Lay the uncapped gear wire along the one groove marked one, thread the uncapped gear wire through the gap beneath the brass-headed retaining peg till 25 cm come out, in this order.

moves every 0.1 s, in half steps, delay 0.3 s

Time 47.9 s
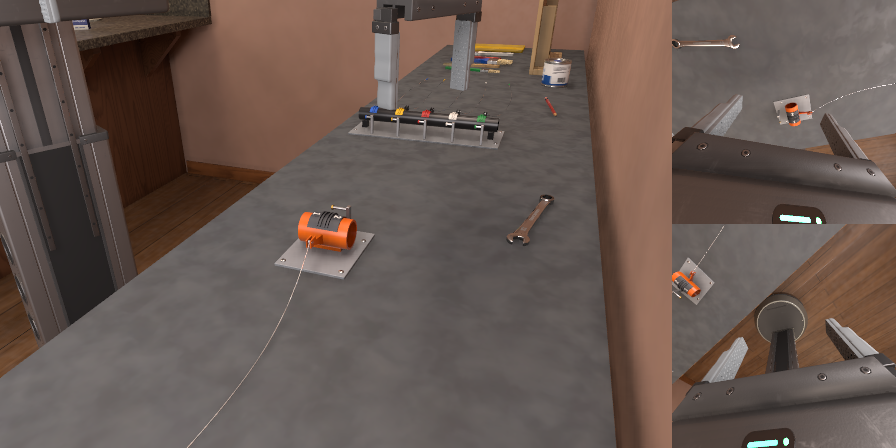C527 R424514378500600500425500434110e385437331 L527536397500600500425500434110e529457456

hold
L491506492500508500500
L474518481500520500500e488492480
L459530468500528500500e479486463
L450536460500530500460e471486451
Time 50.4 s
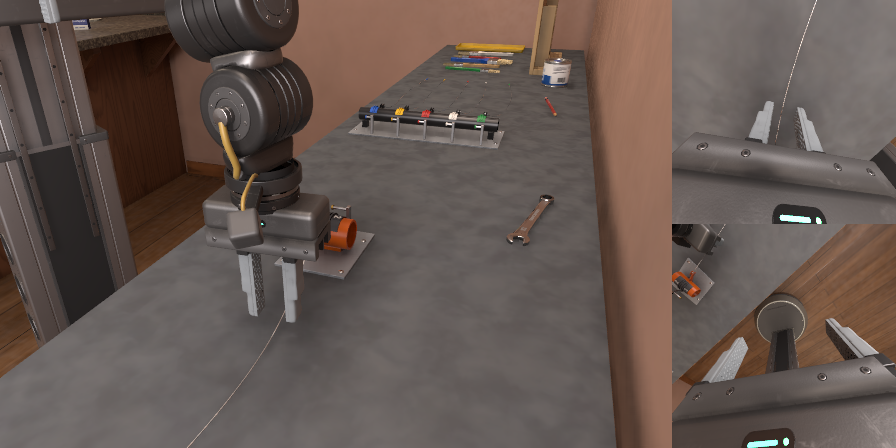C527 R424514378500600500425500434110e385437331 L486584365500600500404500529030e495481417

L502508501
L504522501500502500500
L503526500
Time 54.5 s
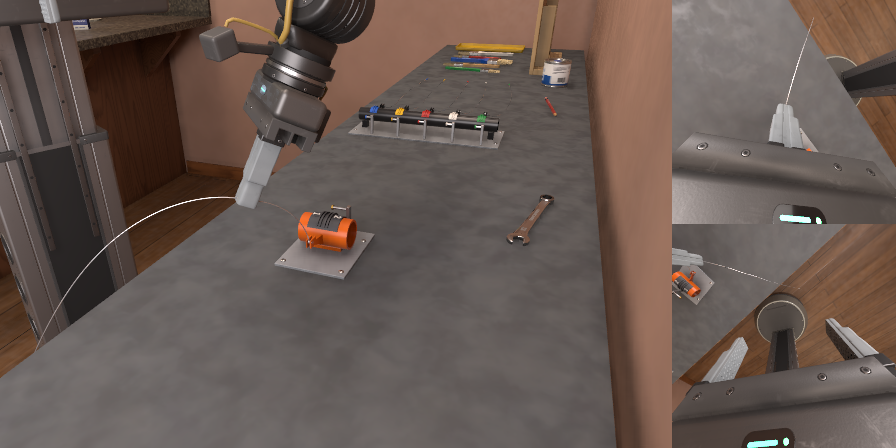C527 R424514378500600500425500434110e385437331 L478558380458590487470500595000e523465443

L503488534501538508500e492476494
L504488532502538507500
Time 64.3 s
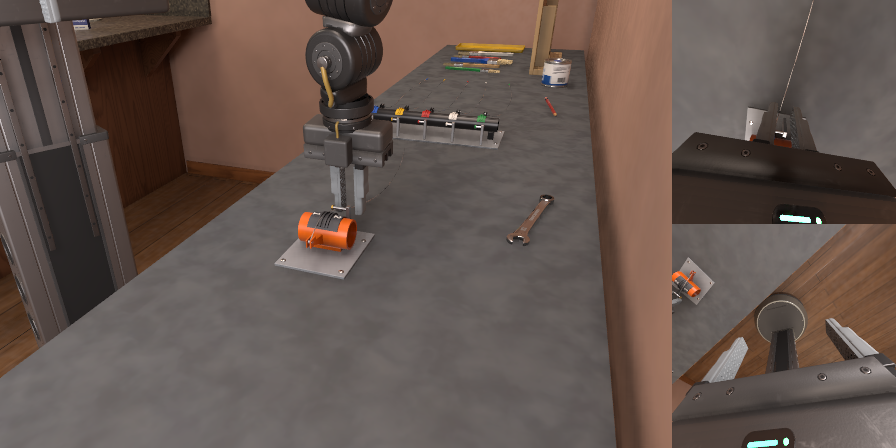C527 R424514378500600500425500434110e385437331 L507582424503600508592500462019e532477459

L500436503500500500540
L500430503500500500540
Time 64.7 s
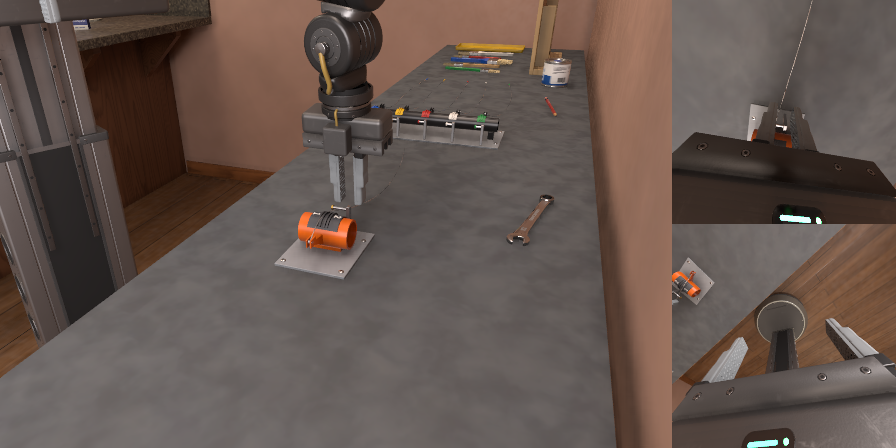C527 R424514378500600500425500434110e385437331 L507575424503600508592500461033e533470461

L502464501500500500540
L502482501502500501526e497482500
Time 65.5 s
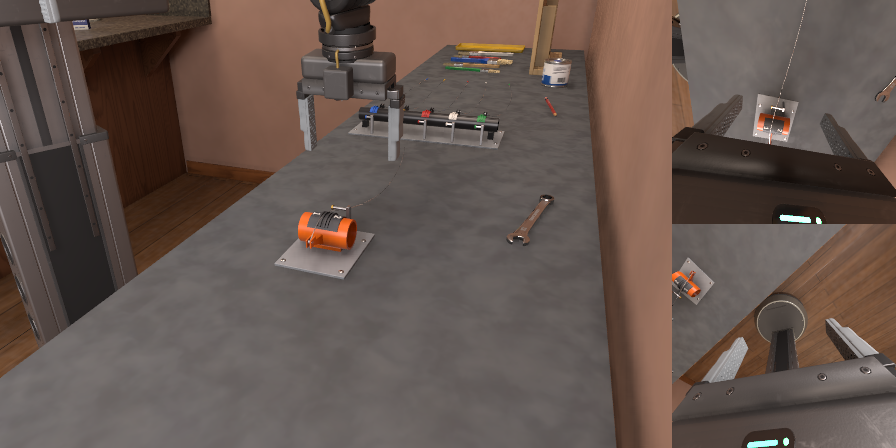C527 R424514378500600500425500434110e385437331 L507561425503600508592500462110e533461463

hold
hold
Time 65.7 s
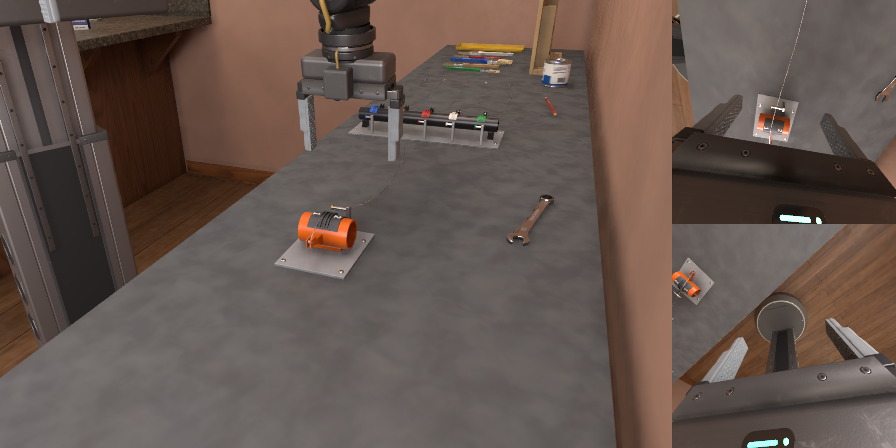C527 R424514378500600500425500434110e385437331 L507561425503600508592500462110e533461463

hold
hold
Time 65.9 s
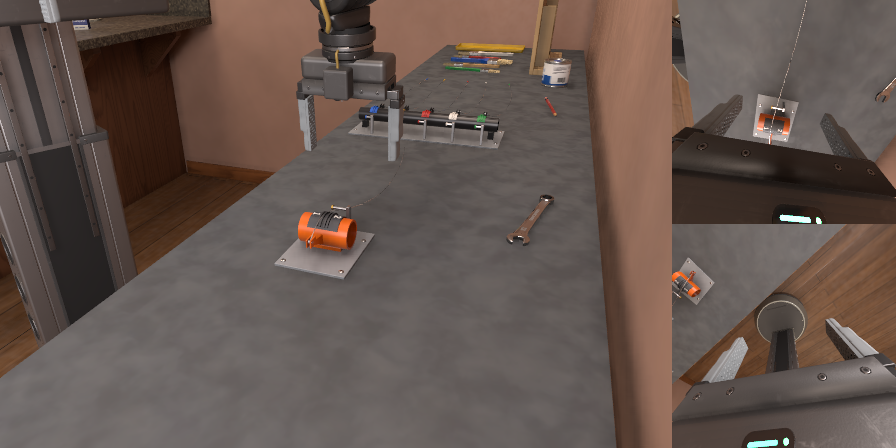C527 R424514378500600500425500434110e385437331 L507561425503600508592500462110e533461463

hold
hold
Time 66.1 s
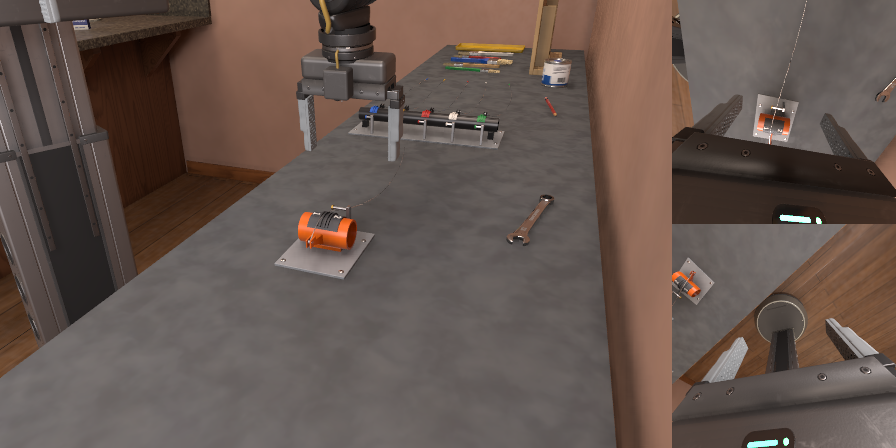C527 R424514378500600500425500434110e385437331 L507561425503600508592500462110e533461463

done
